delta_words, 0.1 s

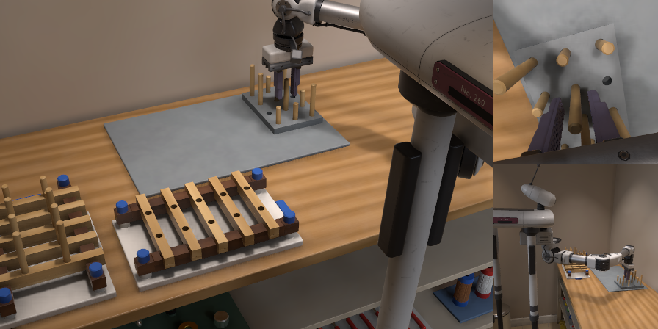R 95 782 1442, 0 100 0, -92 0 -38, 29. Base. Camera 855, 0 57 82, 100 0 0

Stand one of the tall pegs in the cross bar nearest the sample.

R down 4 tipaway 0 B500500500
